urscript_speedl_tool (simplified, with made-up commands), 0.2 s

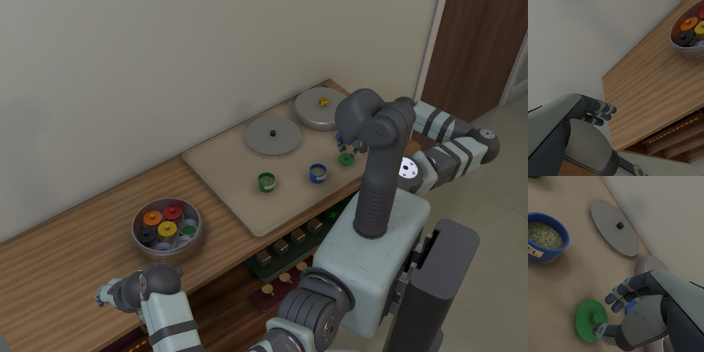R 260 1262 1272, 0 100 0, -71 0 70, 24, tips 13 21 104, 20 58 105, 5 57 105, -8 34 55. L -284 1069 616, 0 100 -1, 82 -1 -58, 81, tips 13 10 103, 18 -89 104, 3 -89 105, -11 -90 102. Base. Camera 1310, 0 73 68, 100 0 0

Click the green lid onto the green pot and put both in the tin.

right: speedl(in_tool([0.001, 0.003, 0.060, 0.00, 0.00, 0.00]), a=5)
right: rq_move(197)
right: set_thumb([0.000, 0.003, 0.000])
right: set_index([0.000, -0.012, 0.000])
right: set_middle([0.000, -0.001, 0.000])
right: set_ring([0.000, -0.001, 0.006])
left: speedl(in_tool([0.000, 0.000, 0.000, 0.00, 0.00, 0.00]), a=5)
left: rq_move(0)
left: set_thumb([0.000, 0.000, 0.000])
left: set_index([0.000, 0.000, 0.000])
left: set_middle([0.000, 0.000, 0.000])
left: set_ring([0.000, 0.000, 0.000])
set_base([0.000, 0.000, 0.00])
